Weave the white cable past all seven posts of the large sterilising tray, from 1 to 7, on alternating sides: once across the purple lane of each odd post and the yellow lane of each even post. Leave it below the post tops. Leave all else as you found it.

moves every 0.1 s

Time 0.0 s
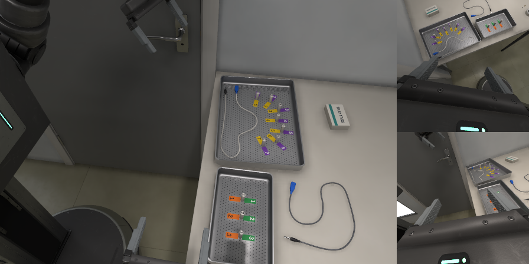C553 R486643304513527595599506484110e422641211 L478623422555577467435514425110e443531398

L500500500500500500482
L509509501500497500500e503503505
L523524503499493499464e510506513
L534535505499490499500e515510520
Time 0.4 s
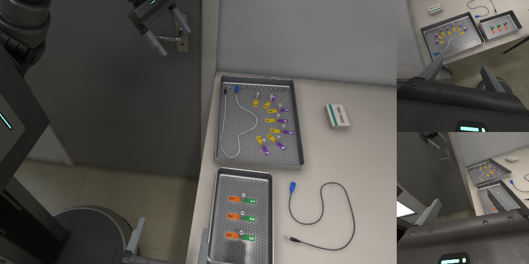C553 R486643304513527595599506484110e422641211 L484629422557576470440514421082e445533400

L537538505499489499467e523517516
L537538505499490498500e533527509
L536537504499490498478e537534502
L536538504498490498500
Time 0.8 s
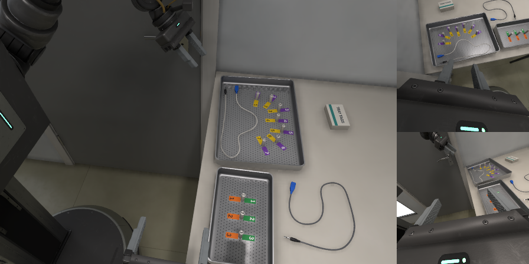C553 R486643304513527595599506484110e422641211 L500645425562575477453513413038e457543405

L536537504497491498482
L536538504496493498500
L536537504495494498500
L536538503494494498500
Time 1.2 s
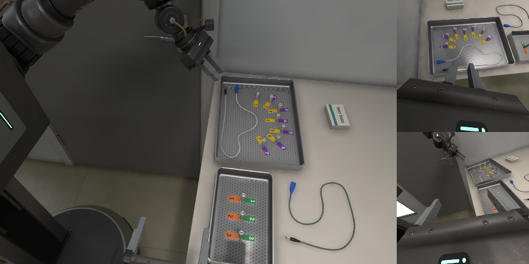C553 R486643304513528595599506484110e422641211 L515661426566572479462508408024e471559405

L536537502494495497500
L535537503494496497500e519539511
L536537503494496497500e518544506
L527527503495497498500e515539498
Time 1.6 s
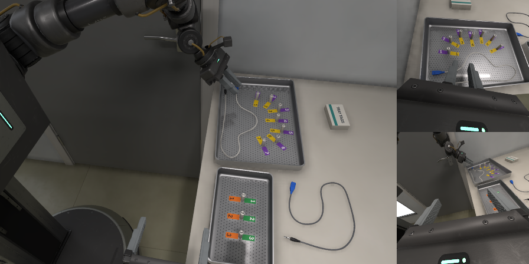C553 R486643304513528595599506484110e422641211 L528674427570568477467502406024e479577409

L512514501497498499500
hold
L499499499
hold
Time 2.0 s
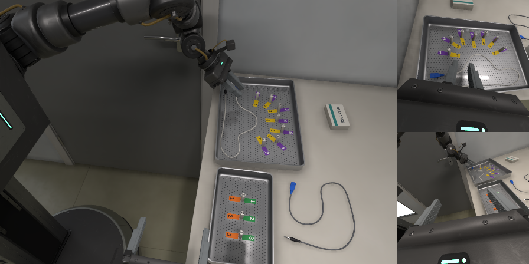C553 R486643304513527595599506485110e422641211 L531678427571567476468500405024e481582408

L501503500500501500500
L501515500500504500500
L500526501501506500500
L499526501501505500500
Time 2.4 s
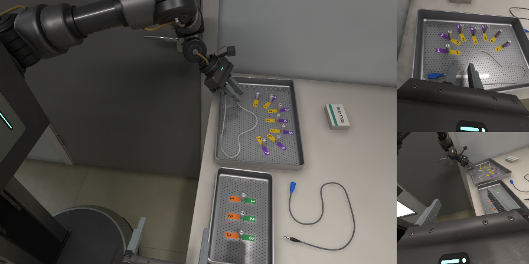C553 R486643304513527595599506484110e422641211 L532683427569567473464500407024e482587410

L499519500500504500500
L499513500
L499509500
hold
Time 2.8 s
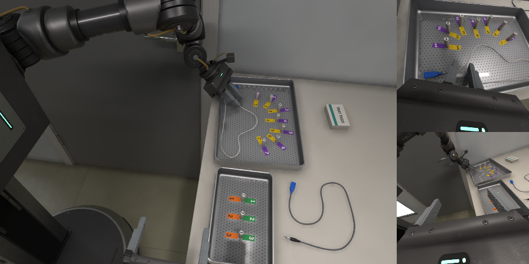C553 R486643304513527595599506485110e422641211 L531690427568567471460500408024e484594412

L500501500
L500500500500500500482
L500500500
hold
hold
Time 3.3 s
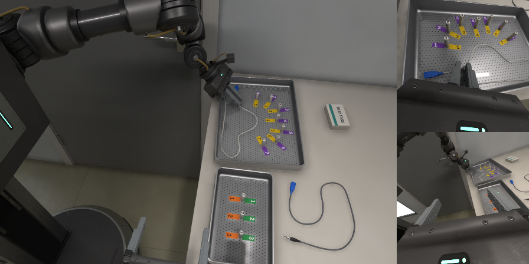C553 R486643304513527595599506485110e422641211 L531690427568567471460500408005e484594412

hold
hold
L502496499
L506493498500499500500
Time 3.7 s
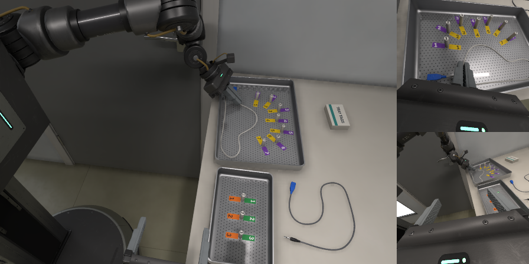C553 R486643304513527595599506485110e422641211 L532690427568567471461500408003e484593412

L516493496500496500500e501499480
L524495493500493500500e503508464
L529497491500492500500e502514454
L528496492500491500500e500512458
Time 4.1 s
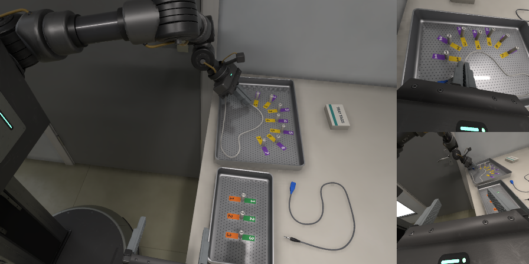C553 R486643304513527595599506484110e422641211 L540687425570567476468500405003e484596400

L519489501500491500500e498501472
L510482511501491500500
L505484518501491500500
L504491519500491501500
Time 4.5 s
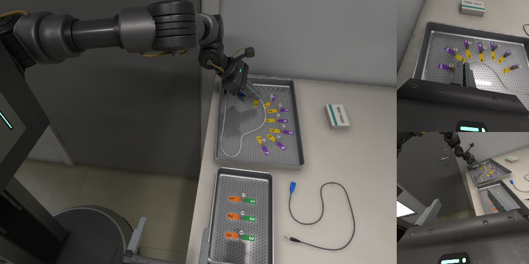C553 R486643304513527595599506485110e422641211 L546682428572568485480500402003e484594393

L506496520500491501500
L506499521500492500500
L506501522500495500500
L505502522
